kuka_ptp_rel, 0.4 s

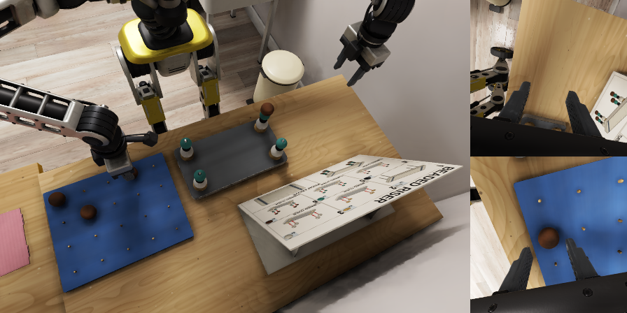R joints 105 60 -123 121 -94 70 -30, 363 -251 59, 0 0 -100, 100 -1 0, 49. L joints 86 78 -76 112 -87 100 126, 377 370 175, 0 0 -100, 100 4 0, 53. Torso joints 432. Base. Camera 682 -173 740, -32 26 -91, 42 90 11

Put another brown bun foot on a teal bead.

R: PTP_REL {A1 -4.03, A2 -1.28, A3 -1.09, A4 -1.43, A5 -3.62, A6 -3.33, A7 1.16}
